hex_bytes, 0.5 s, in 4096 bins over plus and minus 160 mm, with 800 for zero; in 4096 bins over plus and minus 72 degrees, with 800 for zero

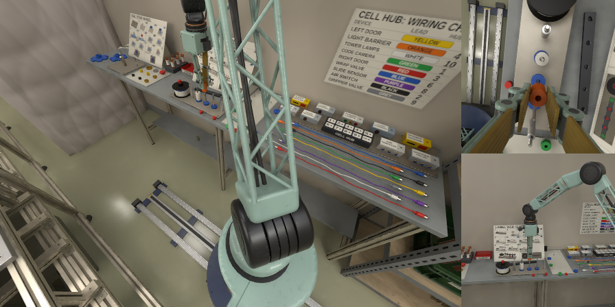R -142 470 868, 0 100 0, 58 0 82, 27. Base. Camera 612, 0 77 63, 100 0 0

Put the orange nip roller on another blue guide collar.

7FC7FBAB7800800800E7F800800800
